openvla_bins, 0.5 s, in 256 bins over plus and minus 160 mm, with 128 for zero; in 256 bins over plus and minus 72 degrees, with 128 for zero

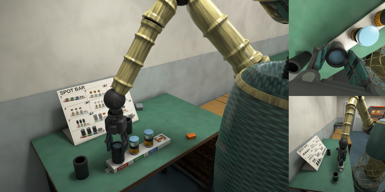R -119 222 943, 0 91 41, 97 10 -22, 56. Base. Camera 1496, 0 -91 -41

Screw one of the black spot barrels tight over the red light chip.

128 128 128 129 210 166 122 128 128 128
